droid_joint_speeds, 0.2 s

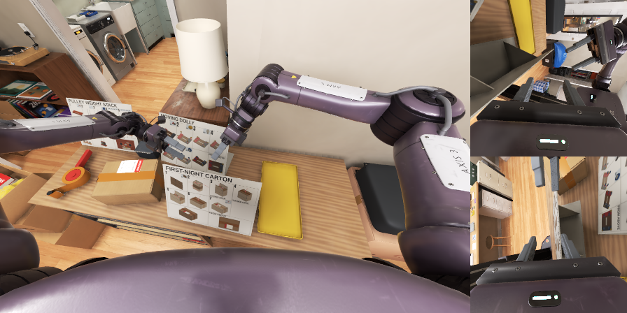R joints 92 23 -95 85 -60 35 -91, 463 63 381, -31 57 -76, 86 -17 -48, 50. L joints 100 50 -140 76 0 83 -38, 486 205 352, -37 -86 -34, -14 -32 94, 60. Torso joints 870. Base. Head 0 54. Camera 131 2 821, 58 0 -81, 0 -100 0

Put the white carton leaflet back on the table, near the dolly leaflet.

done
